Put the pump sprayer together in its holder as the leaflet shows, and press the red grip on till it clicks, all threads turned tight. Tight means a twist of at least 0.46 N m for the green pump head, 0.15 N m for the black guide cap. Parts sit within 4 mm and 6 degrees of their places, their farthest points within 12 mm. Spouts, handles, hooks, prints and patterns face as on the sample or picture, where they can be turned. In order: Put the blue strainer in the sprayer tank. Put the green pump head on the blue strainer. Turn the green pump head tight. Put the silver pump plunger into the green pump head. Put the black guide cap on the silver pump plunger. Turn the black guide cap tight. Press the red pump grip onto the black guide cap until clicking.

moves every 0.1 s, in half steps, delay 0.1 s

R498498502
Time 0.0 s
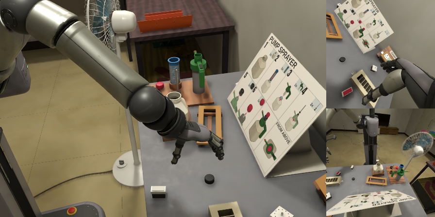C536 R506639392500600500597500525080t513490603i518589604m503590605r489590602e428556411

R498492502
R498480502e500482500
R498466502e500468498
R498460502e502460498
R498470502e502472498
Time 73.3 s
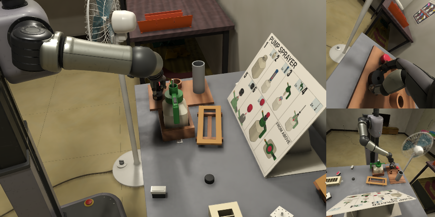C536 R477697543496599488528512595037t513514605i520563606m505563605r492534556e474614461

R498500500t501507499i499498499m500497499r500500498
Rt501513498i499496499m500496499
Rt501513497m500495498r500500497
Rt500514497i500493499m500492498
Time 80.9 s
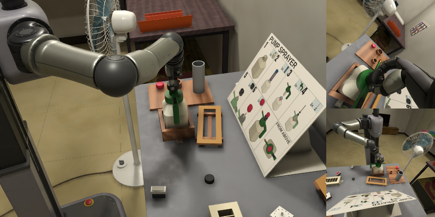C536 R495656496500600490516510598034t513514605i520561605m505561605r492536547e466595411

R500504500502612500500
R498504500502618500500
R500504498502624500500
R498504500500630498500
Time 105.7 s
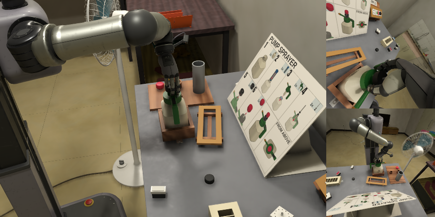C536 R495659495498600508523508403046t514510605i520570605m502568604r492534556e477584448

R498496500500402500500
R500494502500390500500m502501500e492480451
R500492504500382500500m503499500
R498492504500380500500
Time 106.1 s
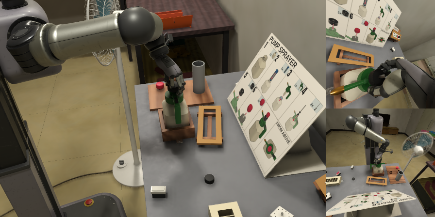C536 R495658495494600505572508431049t513509604i520570605m503572605r492534556e476581443

R498492504500380500500m501498500e481486424
R498492502498382500500e476490415
R498492502498384500500e473498419
R498494504500390500500
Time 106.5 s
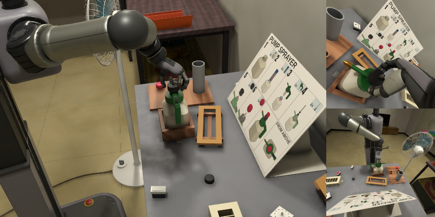C536 R495657495491600500599509494048t513509604i520570605m505570605r492534556e473578430

R498494504500406500500
R498496504500426500500
R498496502500454500500
hold
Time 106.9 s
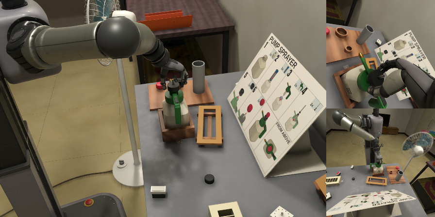C536 R495656495493600495589509545048t513509604i520570605m505570605r492534556e469577420

hold
hold
hold
R500498502t500505500i500495500m500492500
R498496502m500490500
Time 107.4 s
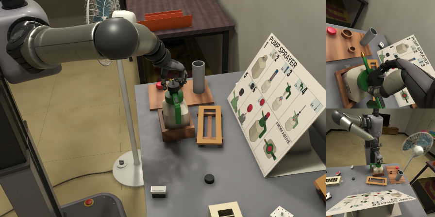C536 R495656495493600495586509550048t513509604i520570605m505570605r492534556e468577418

Rt500505500i500495500m500495500
R498498502500504500500t499504500i500495500m500501500
R498500502500520500500t499499500i500495500
R498504502500540500500t500502500i500499500m500497499
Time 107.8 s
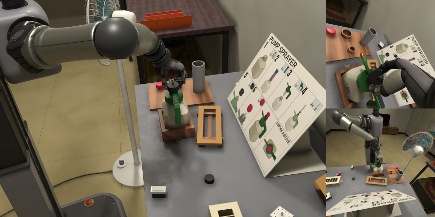C536 R495656495493600495587509549038t513514604i520564605m505565606r492534556e468577418

R498504502500568500500t501507499i499498499m500494498r500500498
R498506502500592498500m500495499e527508557
R498506500498610498500i499498500r500500497
R496508500498614500500t504508499i499497500m500495499
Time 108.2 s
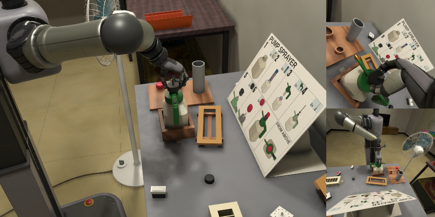C536 R495657496492600499599508511036t510515604i520563605m505564605r492534554e471577424

R496508498498608500500t507509499i499497500m499493499r500500498
R496508500500594500500t510511499i499496499m499492498r500500498e518516562
R494508497500574500500t513512499i498495499m499491498r500500498e514518545
R496506500500556500500t516513498i498495499m499491498r500500498
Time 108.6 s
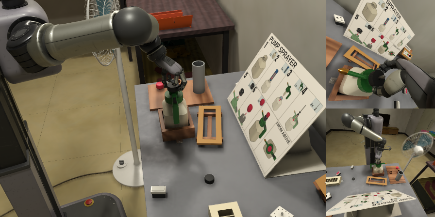C536 R495657496493600504588508453033t504517603i521562605m506563605r492534551e475578436

R496506500498536502500t517513498i497495499r500500498
Rr500501498
Ri497495499m498490497r500501498
hold
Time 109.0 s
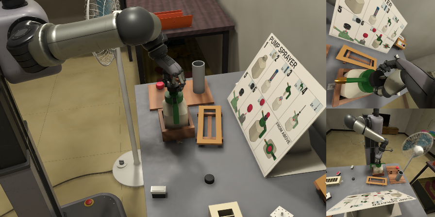C536 R495657496494600505578508438032t502517603i522561605m506564605r492535549e476580440

hold
R494500499t510506500i498497500m499495499
R494494499t500501500i500501500m501500500r500500501
R494478499t501499500i500502500m500502500
R494460499t502497500i500503500m500502500
R493440511500494498500t502495500i500504500m499502500
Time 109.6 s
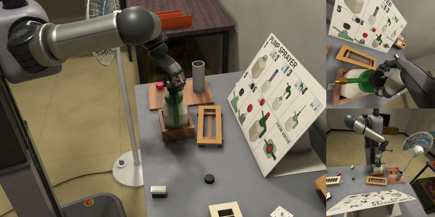C536 R495657496493600504578508437034t500517602i522562605m507566605r492535549e476579440

R489434527500482498500t503491501i500508500m500507500r500499501e492470501
R485454557498462496500t506489502i499511501m500509500r500499504e498480522
R481482581498446496500t508491502r500499504e502492542
R477506600499432494500t507495501i498505500m499503500r500499504e505500557
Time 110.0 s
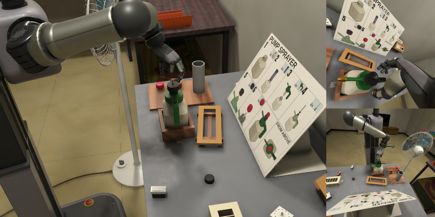C536 R494647499494600504583507444051t504508603i522571605m506572605r492534550e474574441

R474520606499426492500t505498500r500500503e504506563
R472530608499422492500r500500502e504512563
R472538608499422492500t502500500e504518563
R472550610501422494500e502526564
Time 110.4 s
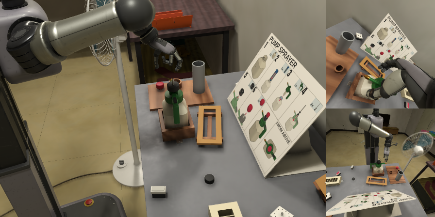C536 R490649516497600501598503483060t511503604i520575605m505575605r492534555e475575451

R472560610500422496500e502536562
R474572606500422498500e500546560
R475582602500424498500
R475590600502428498500
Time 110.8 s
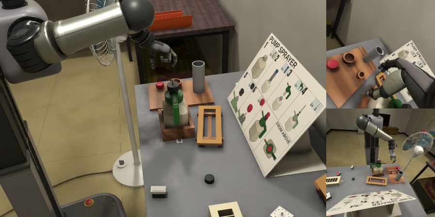C536 R486659535500600499596501528059t512503604i520576605m505575605r492534555e475580462

R475594596502430500500
R478590590502434500500
R481582581500440500500
R484564565502452500500
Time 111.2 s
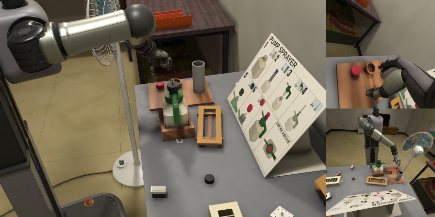C536 R482674552500600499576501565059t512503604i520576605m505575605r492534555e474590473

R488546547502466500500
R493526528502480500500
hold
hold
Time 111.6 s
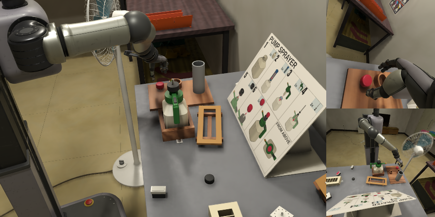C536 R480684561500600499559500581059t512503604i520576605m505575605r492534555e471597480

hold
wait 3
R500498498
hold
hold
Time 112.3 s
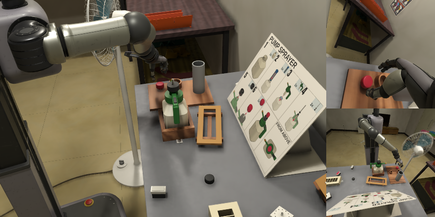C536 R480684561500600500558500582059t512503604i520576605m505575605r492534555e471597480

hold
hold
R498512500t500504500i500498500m500499500
R498526500t501513500i500494500m500494499r500500499
R498544500t500505500i500497500m500498500r500500501
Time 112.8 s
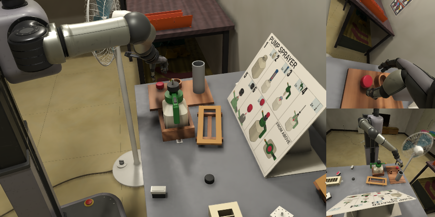C536 R480685561500600500558500582057t513505604i520574605m505575605r492534555e471597480

R500552502t500499500m500499500
R500548500r500500501
R500538500
R498522500t500498500
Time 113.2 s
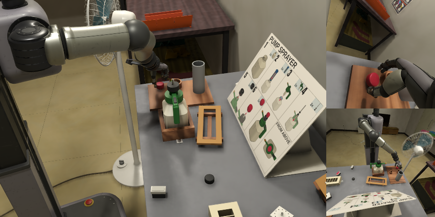C536 R480693561500600500558500582052t513508604i520572605m505572605r492534556e469603482

hold
hold
hold
Rt500504500i500495500m500496500
R498496500t500512500i500488500m500488500
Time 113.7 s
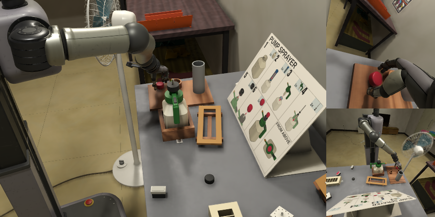C536 R480695561500600500558500582053t513506604i520572605m505572605r492534556e469606482

Rt500512500i500488500m500488500
R498498500t500511500i500488500m500488500
Rt500505500i500495500m500495500
Rt500499500i500499500m501500500
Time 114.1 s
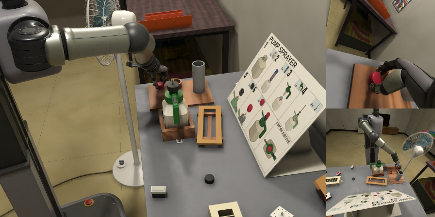C536 R480695561500600500558500582029t513517605i520559606m505559605r492534556e469605482

Rt501506499i499498499m500499499r500500499
Rt501512497i499495498m500496498r500500497
Rt501515496i499494498m499494498
R500496502i499493499
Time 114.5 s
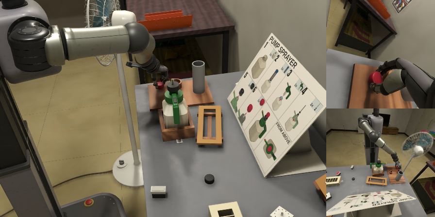C536 R480695561500600500558500582028t513518604i520559605m505559605r492534554e469606482

R500482502t501514497i499492499m500493498r500500498
R500462502t501513497r500500498
R498434500r500500498e513456485
R498414498
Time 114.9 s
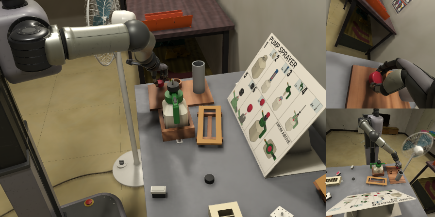C536 R480692561500600500558500582028t513519604i520559606m505559605r492534551e469604482

R501398492500504500500r500500498
R501394486500506500500
R504394474500510500500
R505398462500514500500r500501498
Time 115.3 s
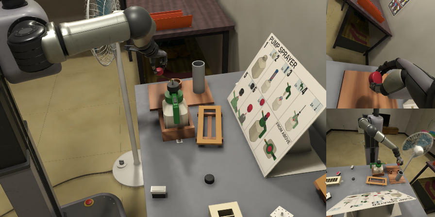C536 R480675560500600500560500580027t513519604i520559606m505559605r492534549e472592478

R511404447500520500500
R514410433498524500500
R517414419498530500500e507438422
R519418405498536500500r500501499
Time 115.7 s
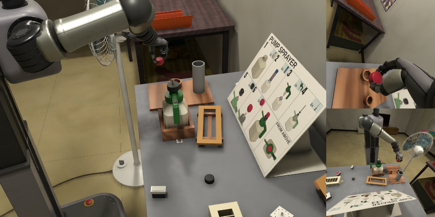C536 R482659551500600500569500573027t513519604i520559606m505559605r492535548e474580469

R522426396500540500500
R524434388500542500500
R525448382500544500500
R527460376498546500500e487474400
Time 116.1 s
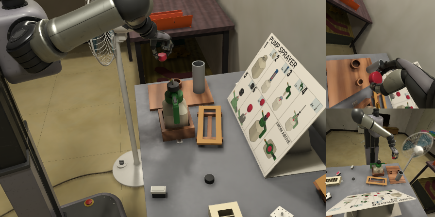C536 R486646533500600500584499555027t513519604i520559606m505559605r492536547e474570454

R528476372498548502500e485488402
R528488372498550502500e485498404
R525498380500548500500
R524502392500542500500
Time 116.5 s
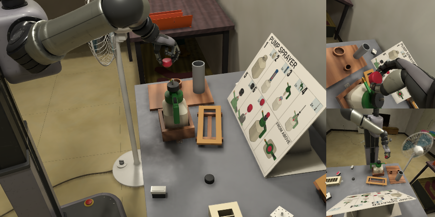C536 R491642511500600500596500529027t513519604i520559606m505559605r492536547e471567437

R518504413498534500500
R514502437498524500500
R507500465498514500500
hold
